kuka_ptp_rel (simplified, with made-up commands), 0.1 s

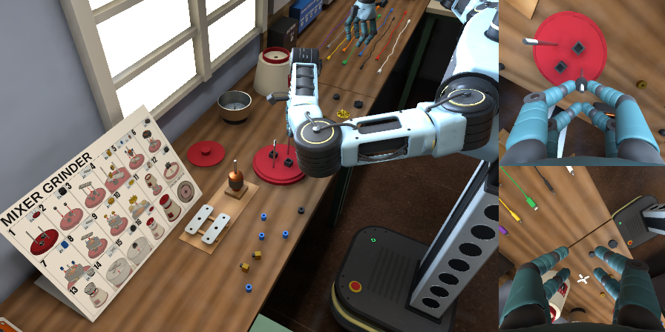R joints 69 75 -57 110 -91 103 68, 430 -355 201, 0 0 -100, -83 56 0, 36, tips 19 -26 131, 19 26 131, -19 26 131, -19 -26 131. L joints 75 38 -79 106 -101 94 12, 448 116 118, 0 0 -100, 58 -81 0, 12, tips 19 13 131, 19 -15 131, -19 -6 130, -19 5 130. Torso joints 666. Base. Camera 148 926 815, 35 -62 -70, -87 -49 0

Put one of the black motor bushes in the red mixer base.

R: GRIP(35.8)
L: PTP_REL {A1 -0.55, A2 -0.01, A3 -0.43, A4 -0.11, A5 -0.62, A6 -0.65, A7 -0.05}
L: GRIP(0.0)
